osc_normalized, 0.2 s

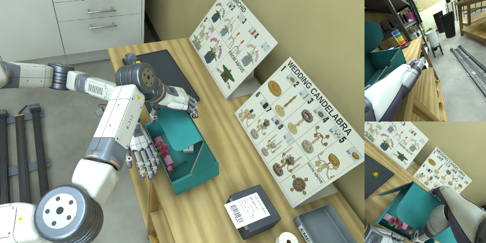R 634 102 1044, 5 3 -100, 96 29 5, 96, tips 15 -11 123, 21 103 125, 4 107 125, -13 107 122, -28 105 102. L 512 82 820, -13 -30 -95, -44 87 -21, 30, tips 55 -104 74, 26 -143 97, 4 -153 102, -18 -145 97, -40 -123 85. Base. Camera 513 -462 1718, 17 61 -77, 98 -13 11

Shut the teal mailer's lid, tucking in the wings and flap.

[0.068, 0.024, -0.030, -0.022, 0.064, 0.000, -0.77, 0.000, 0.000, 0.000, 0.000, 0.000, 0.000, 0.000, 0.000, 0.000, 0.000, 0.000, 0.000, 0.000, 0.000, 0.000, 0.000, 0.000, 0.000, 0.000, 0.000, 0.000, 0.38, 0.000, 0.000, 0.000, 0.000, 0.000, 0.000, 0.000, 0.000, 0.000, 0.000, 0.000, 0.000, 0.000, 0.000, 0.000, 0.000, 0.000, 0.000]
